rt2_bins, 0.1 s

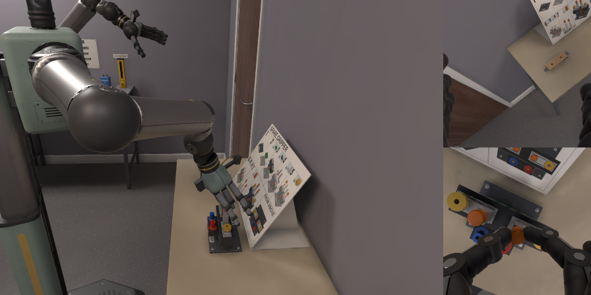R 441 -402 150, 37 -2 -93, 12 -99 7, 8, tips 0 -13 144, 23 78 145, 0 12 146, -23 78 145. L 449 307 527, 61 -55 -57, -79 -48 -38, 126, tips 0 76 145, 23 -74 147, 0 -74 147, -23 -74 147. Camera 77 -1025 657, 44 80 -41, 88 -47 3

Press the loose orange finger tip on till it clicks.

0 128 128 128 128 128 128 237 128 120 132 128 128 128 128 141 135 128 128 128 128 128 128 128 128 128 0 128 128 128 128 128 128 128 128 128 128 128 128
